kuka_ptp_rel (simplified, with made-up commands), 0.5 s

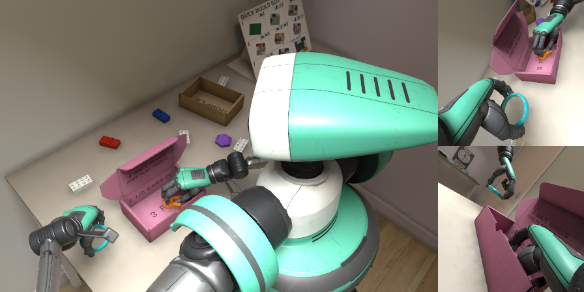R joints 19 41 -54 124 25 -24 8, 375 54 24, 30 45 -84, 44 71 54, 15, tips 16 35 122, 23 64 124, 6 66 123, -10 40 62, -21 39 56. L joints 68 104 -75 130 104 -40 -26, 372 304 113, 1 -2 -100, -72 70 -2, 68, tips 16 -5 124, 23 -88 126, 6 -88 125, -10 -43 56, -22 -42 51. Torso joints 243. Base. Camera -143 439 945, 46 -51 -73, -70 -71 5

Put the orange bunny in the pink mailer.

R: PTP_REL {A1 7.35, A2 -0.30, A3 -1.36, A4 2.72, A5 5.65, A6 -17.17, A7 1.09}
R: GRIP(12.8)
R: SET_thumb({thumb_x 0.0, thumb_y -4.2, thumb_z 2.7})
R: SET_index({index_x 0.0, index_y 1.2, index_z 1.3})
R: SET_middle({middle_x 0.0, middle_y 0.6, middle_z 0.9})
R: SET_ring({ring_x 0.1, ring_y 0.8, ring_z -1.8})
R: SET_little({little_x -1.0, little_y 1.1, little_z -2.3})
L: GRIP(52.7)
